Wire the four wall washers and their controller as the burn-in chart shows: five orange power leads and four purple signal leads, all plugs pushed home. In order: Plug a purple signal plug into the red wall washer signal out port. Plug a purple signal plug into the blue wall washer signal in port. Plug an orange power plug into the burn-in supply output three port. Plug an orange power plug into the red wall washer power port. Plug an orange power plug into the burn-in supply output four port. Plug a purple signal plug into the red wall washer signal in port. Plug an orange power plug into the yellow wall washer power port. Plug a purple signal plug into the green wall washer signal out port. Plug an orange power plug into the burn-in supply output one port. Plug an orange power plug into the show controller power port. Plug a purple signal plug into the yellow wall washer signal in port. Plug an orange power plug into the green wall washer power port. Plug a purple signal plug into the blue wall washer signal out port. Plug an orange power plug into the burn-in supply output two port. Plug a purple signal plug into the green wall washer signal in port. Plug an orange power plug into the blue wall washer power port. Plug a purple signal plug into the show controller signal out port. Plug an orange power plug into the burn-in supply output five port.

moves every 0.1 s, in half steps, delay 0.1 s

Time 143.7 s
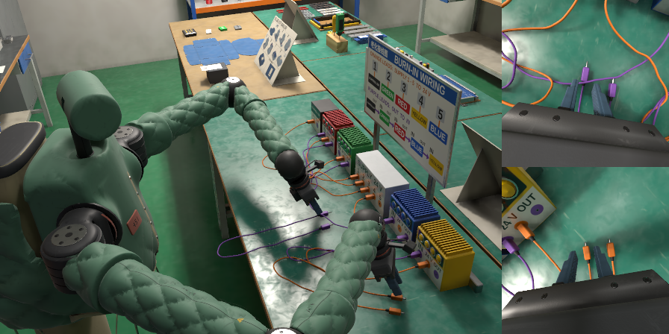C531 R582745485541591489473500404031e499676382 L539747579540591511526500403027e470681689

R498522499 L493520498e509510494
R498516500 L515516502e510514491
R496518499 L529512507e510514491
R498510499 L531502507e510506491
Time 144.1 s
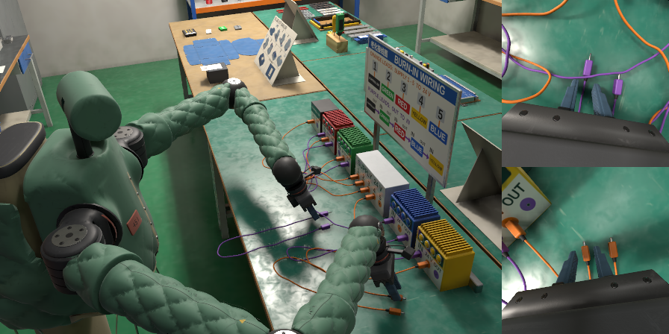C531 R582750485541591488473500404031e499677383 L539752579540591511527500404027e470682688

R498508499 L527500508e510504491
R500502500 L522496505e510502491
R498504499 L513498503e509502494
Le509498494
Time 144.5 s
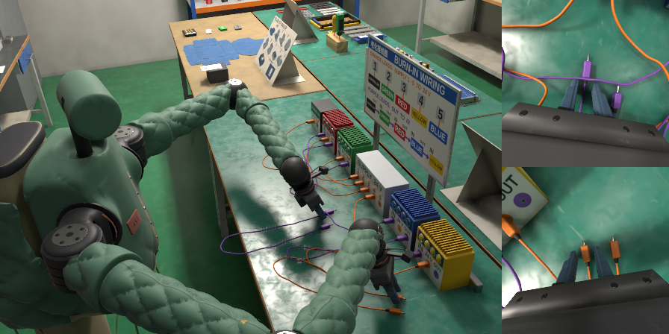C531 R582752485541591488473500404031e499678383 L545752581540591511527500404027e471682688

hold
hold
L500496498
R498498499500500500469 L500498498500500500473
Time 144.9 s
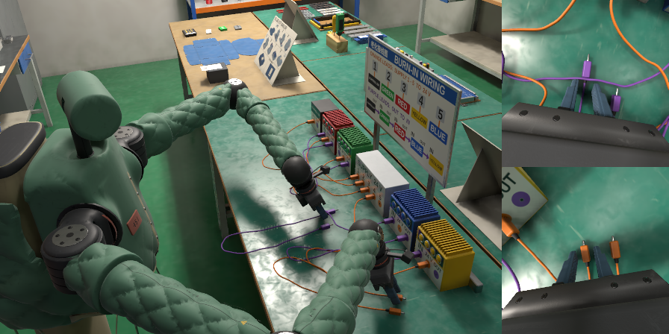C531 R582752485541591488473500404031e499678383 L545752581540591511527500404027e471682688

hold
hold
L498496499
hold
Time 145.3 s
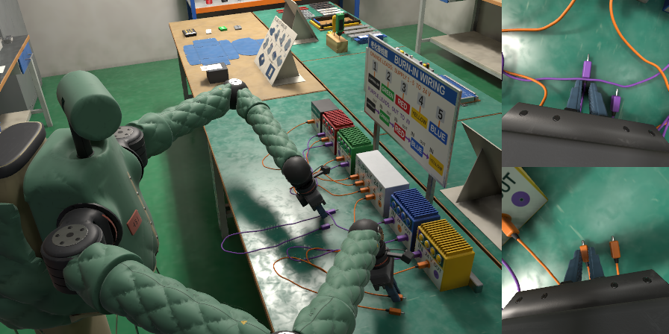C531 R582752485541591488473500404013e499678383 L545752581540591511527500404002e471682688

hold
hold
hold
L496490499498500515500
L493482498493500529500
